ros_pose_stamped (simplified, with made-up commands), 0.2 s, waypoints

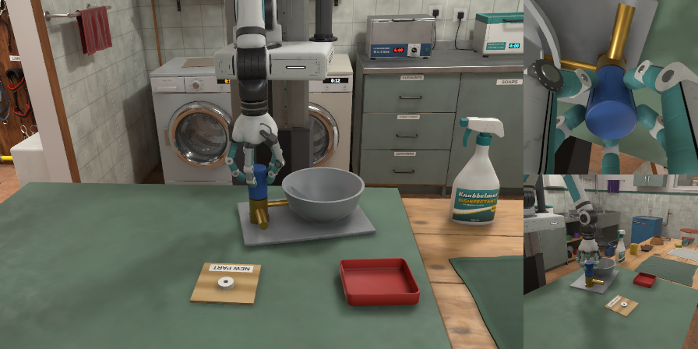R 517 96 131, 0 0 -100, -36 -93 0, 49, tips 0 -33 146, 32 -10 147, 19 27 146, -19 26 146, -32 -10 146. Base. Camera 1451 334 568, -89 -22 -41, -22 98 -4
pose: {position: {x: 0.5171, y: 0.0962, z: 0.1308}, orientation: {x: 0.984, y: -0.181, z: 0.000, w: 0.001}}
gripper: {position: 0.0495}
thumb: {thumb_x: 0.0000, thumb_y: -0.0327, thumb_z: 0.1463}
index: {index_x: 0.0316, index_y: -0.0100, index_z: 0.1469}
middle: {middle_x: 0.0195, middle_y: 0.0268, middle_z: 0.1463}
ring: {ring_x: -0.0189, ring_y: 0.0263, ring_z: 0.1465}
little: {little_x: -0.0316, little_y: -0.0102, little_z: 0.1463}
base: {forward: 0.0000, left: 0.0000, turn_left: 0.000}

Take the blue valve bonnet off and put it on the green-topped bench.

pose: {position: {x: 0.5173, y: 0.0955, z: 0.1308}, orientation: {x: 0.984, y: -0.180, z: 0.000, w: -0.003}}
thumb: {thumb_x: 0.0000, thumb_y: -0.0323, thumb_z: 0.1467}
index: {index_x: 0.0312, index_y: -0.0096, index_z: 0.1468}
middle: {middle_x: 0.0194, middle_y: 0.0267, middle_z: 0.1470}
ring: {ring_x: -0.0190, ring_y: 0.0264, ring_z: 0.1464}
little: {little_x: -0.0318, little_y: -0.0101, little_z: 0.1462}
